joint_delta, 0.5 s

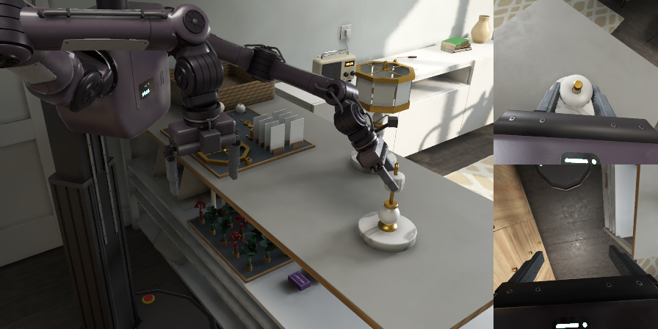R joints 159 55 -142 125 -79 33 -170, 383 -279 1120, 0 0 -100, 69 72 0, 110. L joints 61 31 -66 68 -43 -37 -86, 731 180 919, 64 -3 -77, -4 -100 0, 50. Torso joints 766. Base. Camera 710 -1023 1594, -27 83 -48, 95 31 -1

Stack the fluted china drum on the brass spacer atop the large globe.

L475487466463575523468491 B500500500
